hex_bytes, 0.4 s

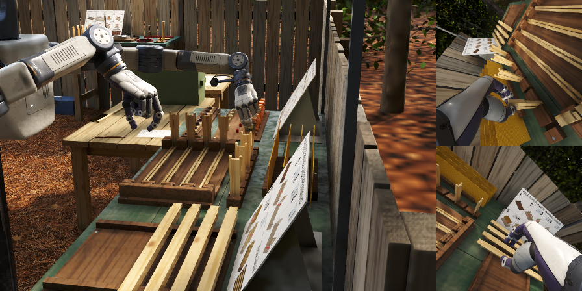R -186 347 1258, 0 100 0, 98 0 -18, 28, tips 15 25 124, 24 68 126, 6 68 125, -10 40 66, -21 39 59. L 106 487 1743, 34 94 -6, 17 0 99, 4, tips 15 -36 124, 23 -55 125, 8 -55 126, -9 -40 61, -20 -38 54. Base. Camera 603, 0 30 95, 100 0 0

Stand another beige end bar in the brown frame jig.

800800800800800800B5B8008008008008008008008008008008008008008008007F77E95A2800800800FFF800800800800800800800800800800800800800800800800800800
